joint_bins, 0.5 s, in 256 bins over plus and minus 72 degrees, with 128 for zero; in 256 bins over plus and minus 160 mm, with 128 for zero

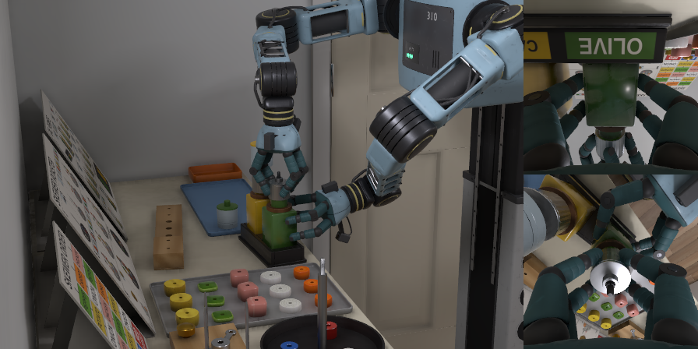R joints 83 11 -96 84 84 -81 -60, 455 21 972, 0 0 -100, -69 72 0, 16, tips 19 -16 130, 19 16 130, -19 17 130, -19 -18 130. L joints 62 7 -132 97 -16 -103 40, 439 22 895, 98 1 -22, -1 100 1, 49, tips 19 32 130, 19 -33 131, -19 -33 131, -19 33 131. Torso joints 788. Base. Camera 1055 1568 1521, -33 -90 -30, -94 35 -2

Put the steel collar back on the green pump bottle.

127 127 128 126 127 129 128 1 128 128 128 128 129 128 128 128 128 128 128 128 128 128 128 128 128 128 128 78 128 128 128 128 128 128 128 128 128 128 128 128 128 128 128 128
